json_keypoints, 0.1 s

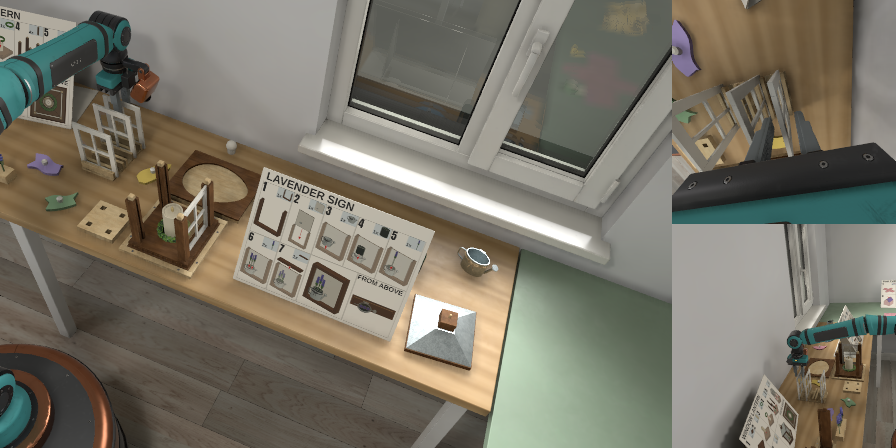R 814 18 906, 0 0 -100, 100 -7 0, 30. Base. Camera -260 -740 1953, 65 6 -76, 27 -95 15
{"arm": {"points": [813.3, 18.5, 1025.7, 788.7, 20.3, 905.6, 838.4, 16.7, 905.8]}, "base": [0.0, 0.0, 0.000]}

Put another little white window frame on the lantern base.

{"arm": {"points": [813.2, 18.7, 1026.4, 803.5, 19.3, 906.3, 823.5, 17.9, 906.4]}, "base": [0.2, 0.0, 0.000]}
